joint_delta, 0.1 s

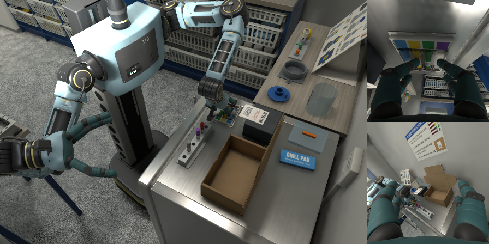R joints 21 49 41 106 -67 90 -94, 431 -372 363, 61 79 -12, 69 -59 -42, 112, tips 19 -66 131, 19 66 131, -19 66 131, -19 -66 131. L joints 107 19 -117 102 -79 97 -88, 406 142 45, -8 50 -86, -97 -24 -5, 31, tips 19 24 131, 19 -23 131, -19 -42 131, -19 42 131. Torso joints 646. Base. Camera 807 -517 855, -44 47 -76, 76 64 -5

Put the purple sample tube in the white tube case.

L500500500500500500500496t500498500i500501500m500500500r500500500
